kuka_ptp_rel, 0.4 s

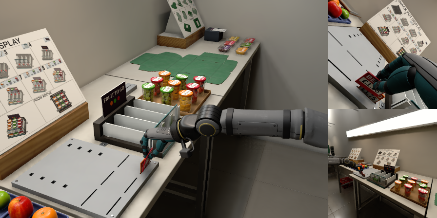R joints -13 9 -6 89 -12 26 14, 605 59 883, 33 -2 -94, 94 1 33, 0, tips 12 33 105, 18 45 106, 4 47 105. Torso joints 259. Base. Camera 263 727 1401, 36 -82 -45, -91 -41 2

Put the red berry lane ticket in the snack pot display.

PTP_REL {A1 12.95, A2 0.91, A3 0.49, A4 -1.77, A5 16.47, A6 1.71, A7 -24.19}
GRIP(0.0)
